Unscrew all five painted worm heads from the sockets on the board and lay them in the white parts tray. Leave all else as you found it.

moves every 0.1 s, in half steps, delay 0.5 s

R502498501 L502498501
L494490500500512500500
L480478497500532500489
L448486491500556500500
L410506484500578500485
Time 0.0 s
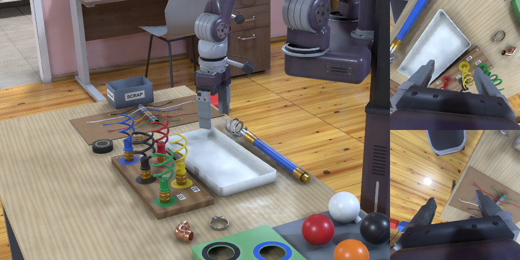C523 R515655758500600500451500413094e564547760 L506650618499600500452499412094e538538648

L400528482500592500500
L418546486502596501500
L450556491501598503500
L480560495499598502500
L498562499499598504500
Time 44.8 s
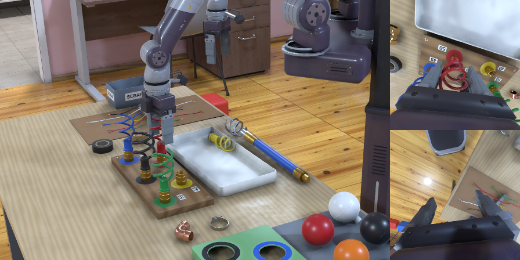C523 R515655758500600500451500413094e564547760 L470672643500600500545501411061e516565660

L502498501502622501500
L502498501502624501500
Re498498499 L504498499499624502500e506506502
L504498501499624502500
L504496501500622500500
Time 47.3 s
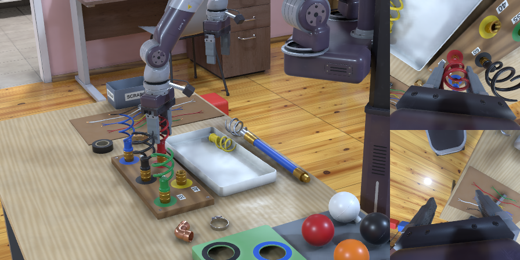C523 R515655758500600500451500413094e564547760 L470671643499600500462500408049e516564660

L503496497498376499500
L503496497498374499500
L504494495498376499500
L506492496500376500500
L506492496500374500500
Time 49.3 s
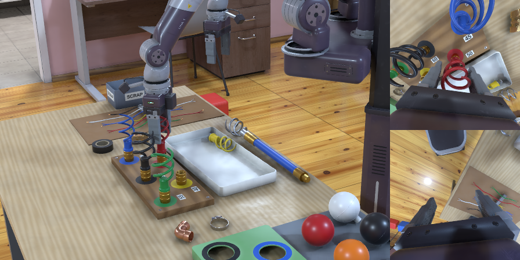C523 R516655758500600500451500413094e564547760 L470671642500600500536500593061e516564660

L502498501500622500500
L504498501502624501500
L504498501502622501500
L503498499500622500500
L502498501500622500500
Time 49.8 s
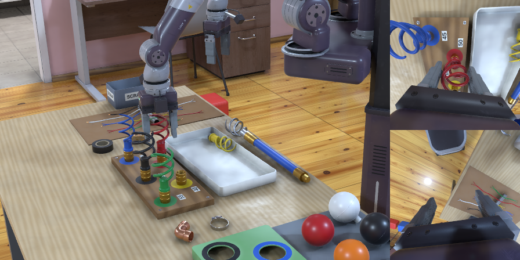C523 R515655758500600500451500413094e563547760 L470671643500600500599500514061e516565660

L502496501502624501500
L502496501502624501500
L504498501500622500500
L504498501500622500500
L502498501500624500500
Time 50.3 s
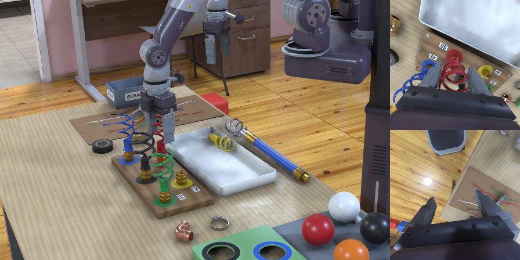C523 R515655758500600500451500413094e563547760 L470671642500600500555500417061e516564660

L502496501501620503500
Re498498499 L504498501501624503500e506506502
L504498499500622500500
L502496501500622500500
L502498501500622500500
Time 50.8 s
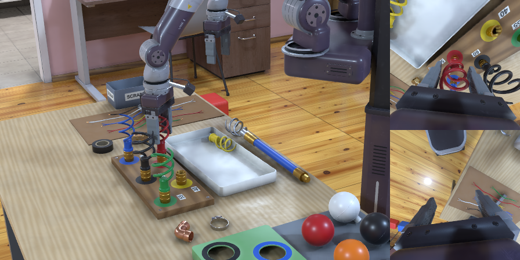C523 R515655758500600500451500413094e563547760 L470671643500600500458500409061e516564660

L502498501499622502500
L502498501501624503500
L502496501502616501481
L504496499500568500500
L504498499500514500500
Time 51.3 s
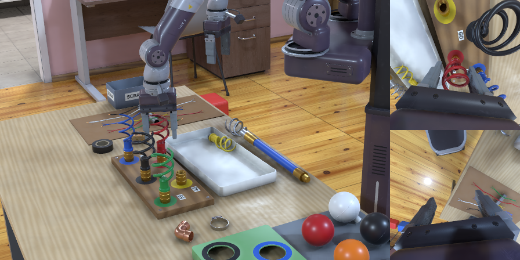C523 R515655758500600500451500413094e563546760 L470671643500600500400500508061e516565660

L505496498500450500500
R504498499 L505496498500402500500
L505496498500380500493
L505496498498374499500
L505496498498374499500
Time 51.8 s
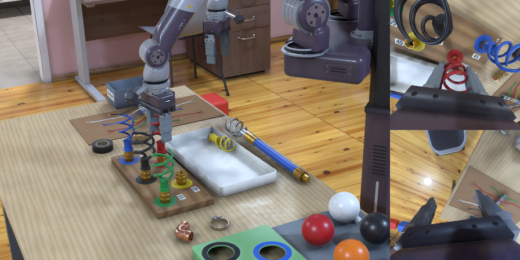C523 R515655758501600500451500413094e563546760 L470671643500600500442500581049e516565660

L505496498498374499500
L505496498500374500500
L504496499500376500500
L505496498500374500500
L505496498500374500500
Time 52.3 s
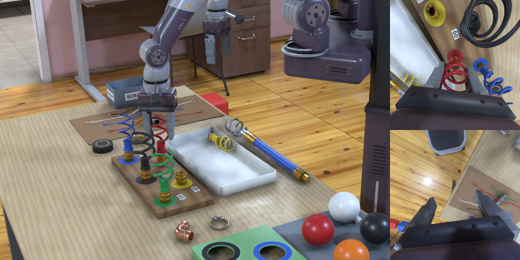C523 R515655758500600500451500413094e563546760 L470671643499600500400499506049e516564660

L505496498500374500500
L503496497500374500500
L503496497500376500500
L503496497498374499500
L503496497498374499500
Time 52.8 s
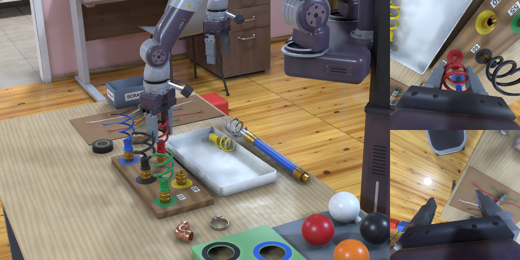C523 R515655758500600500451500413094e563546760 L470671643499600500451500413049e516564660

L503496497498376499500
L503496497498376499500
L504496495498376499500
L506494496499374497500
L506494496501376498500
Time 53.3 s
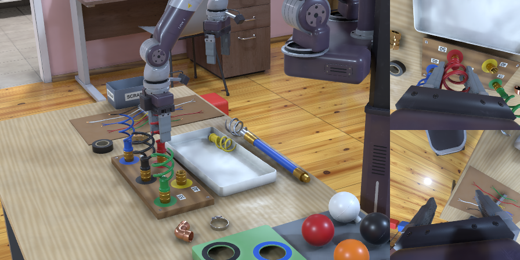C523 R515655758500600500451500413094e563546760 L470671643499600500557501418049e516564660

L506492496501374498500
L506492496499376497500
L506490496499374497500
L505490498500382500500
L505490498500424500500
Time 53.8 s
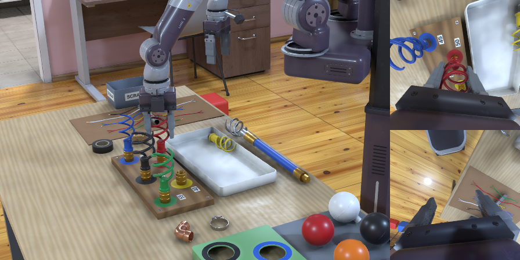C523 R515655758501600500451500413094e563546760 L470671643499600500599501515049e516563660

L505490498500468500500
hold
hold
L505494498500498500512
L505496498500506500500
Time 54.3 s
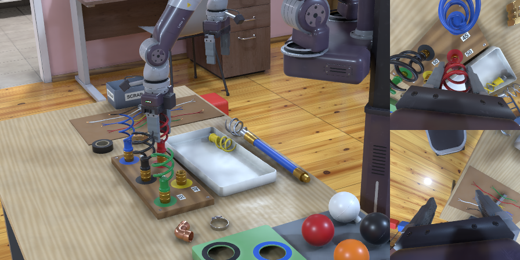C523 R515655758501600500451500413094e563546760 L470670643499600500536500593049e516563660

L505498498500548500500
L502500501500594500500
L499500502500616500500
L501498503500624500500
L504498501502622501500
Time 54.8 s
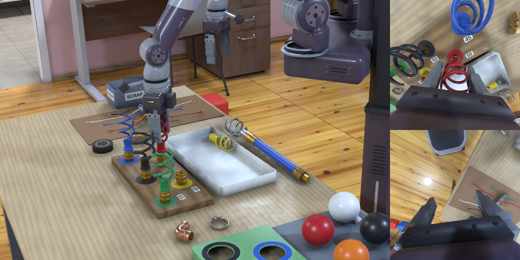C523 R515655758500600500451500413094e563546760 L470670643499600500531500595061e516563660

L504496499502622501500
L503498499500624500500
L502498501500624500500
L501498503500622500500
L502496501500622500500
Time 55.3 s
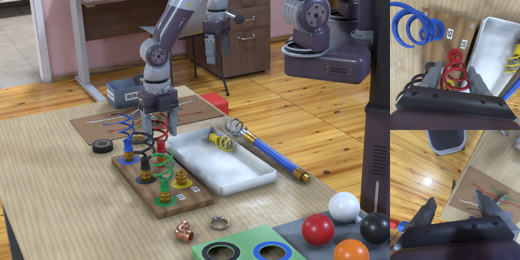C523 R515655758501600500451500413094e563547760 L470670643500600500594501535061e515563660

L502496501500622500500
L504498499500622500500
L504498501500624500500
L504498501500622500500
L502498501500622500500
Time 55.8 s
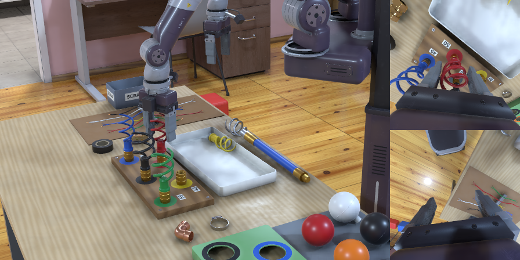C523 R515655758500600500451500413094e563546760 L470670643500600500572500431061e515563659

L502498501500624500500
L502496501502624501500
L504496501502622501500
L503498499500624500500
Re496500499 L502498501500622500500e503506503
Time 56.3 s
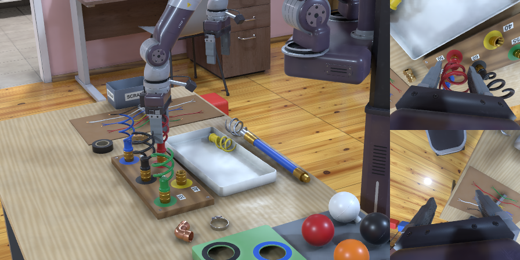C523 R515655758500600500451500413094e563546760 L470670643500600500470500405061e515563659

L502498501500622500500
L504496501499622502500
L504496501501624503500
L502498501502616501482
L502498501500572500500
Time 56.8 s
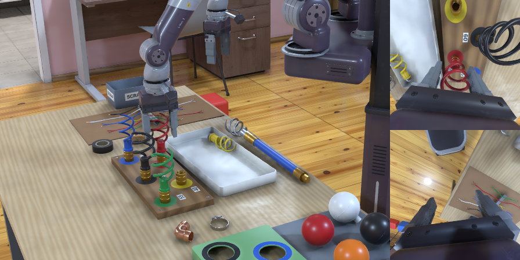C523 R515655758500600500451500413094e563546760 L470670642500600500401500486061e515563659

L502498501500512500500
L502496501500450500500
L503496499500404500500
L505496498498380499500
L505496498498376499500
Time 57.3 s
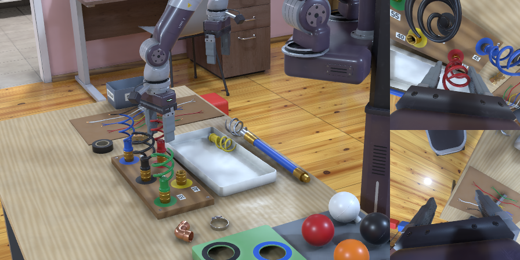C523 R515655758500600500451500413094e563546760 L470670643500600500439500579061e515563659

L505496498498378499493
L505496498498378499504
L505496498498376499500
L505496498500376500500
L505496498500378500500
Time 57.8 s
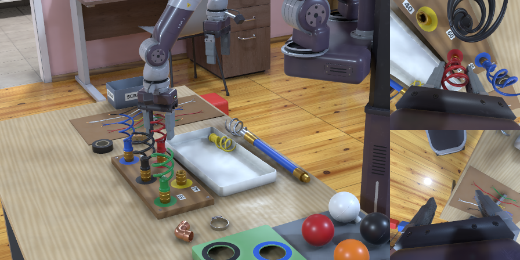C523 R515655758500600500451500413094e563546760 L470670643500600500403500526049e515563659

L505496498500378500500
L503496497500378500500
L503496497500374500500
L503496497500376500500
L503496497500376500500
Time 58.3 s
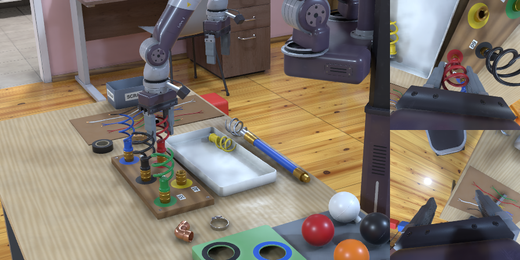C523 R515655758500600500451500413094e563546760 L470670643500600500434500425049e515563660

L503496497500374500500
L503496497500374500500
L503496497500376500500
Re498500499 L503496497500378500500e504506501
L506494496500376500500
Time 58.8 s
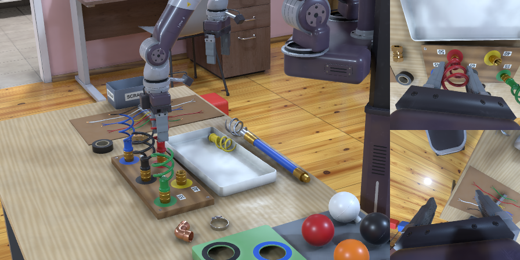C523 R515655758500600500451500413094e563546760 L470670643500600500537500407049e515562659

L506494496500376500500
L506492496501376498500
L505492498500376500500
L505490498500376500500
L505490498500386500500
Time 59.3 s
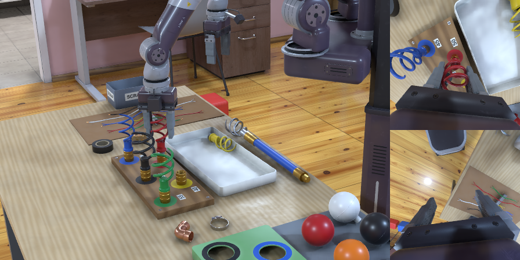C523 R515655758501600500451500413094e563546760 L470670643499600500600501493049e515562660

L505490498500426500500
L505490498500472500500
L505490498500494500500
hold
hold
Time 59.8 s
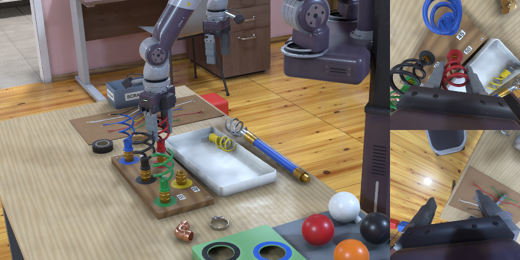C523 R515655758501600500451500413094e563546760 L470670643499600500551500586049e516562660

L505494498500500500512
L505496498500508500500
L505498498500550500500
L503500499500594500500
L501500503500618500500
L501498503500622500500
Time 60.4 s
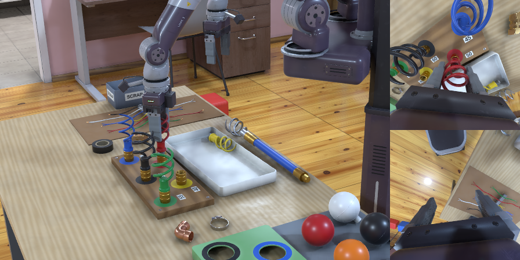C523 R515655758501600500451500413094e563546760 L470670643500600500530500595049e516562660

L502498501502622501500
L504496499502622501500
L504496499500622500500
L502498501500624500500
L501498503500624500500
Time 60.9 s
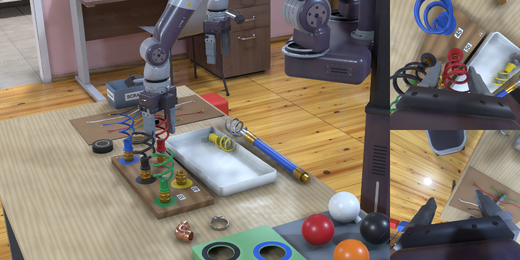C523 R516655758500600500451500413094e563546760 L470670642500600500569500572061e515562659

L502498501502624501500
L502496501502622501500
L502496501500622500500
L502498501500624500500
L502498501500622500500
